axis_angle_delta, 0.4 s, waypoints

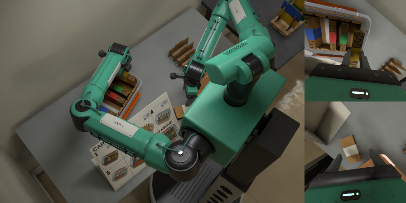R 280 -163 113, -1 17 -99, 65 -74 -13, 84. L 580 -53 165, -1 -7 -100, 13 -99 7, 26. Base. Camera -10 584 1749, 22 -35 -91, -80 -60 3

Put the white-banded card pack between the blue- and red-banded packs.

right position: -5.7 -0.1 -3.4; rotation: -0.66 -0.06 0.75 13.4
left position: 1.0 0.5 -0.9; rotation: 0.98 -0.06 0.21 4.2; gripper: 0.0
base: 0.0 0.0 0.0
